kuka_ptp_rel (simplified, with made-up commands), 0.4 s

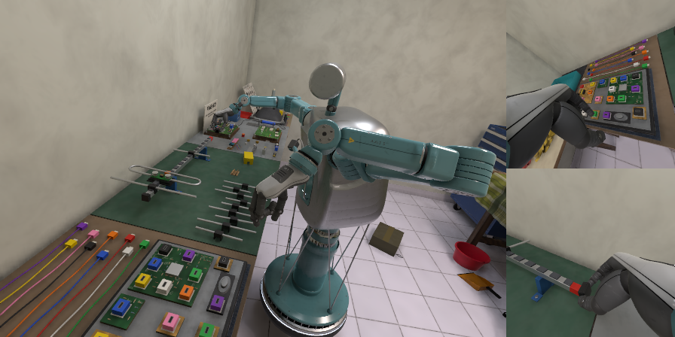R joints 97 88 -87 94 107 -41 19, 554 -454 910, 13 49 -86, 98 -20 4, 10, tips 15 29 124, 15 64 125, 7 45 63. L joints 61 120 -33 131 86 -68 58, 385 471 1016, 0 0 -100, -86 -50 0, 21, tips 15 -22 124, 15 -72 125, 7 -43 74. Torso joints 192. Base. Camera 490 955 1376, -11 -89 -44, -99 5 14

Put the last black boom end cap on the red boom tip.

R: PTP_REL {A1 -9.84, A2 -4.16, A3 -0.98, A4 -14.45, A5 36.68, A6 3.16, A7 -26.94}
R: GRIP(0.0)
L: GRIP(20.6)
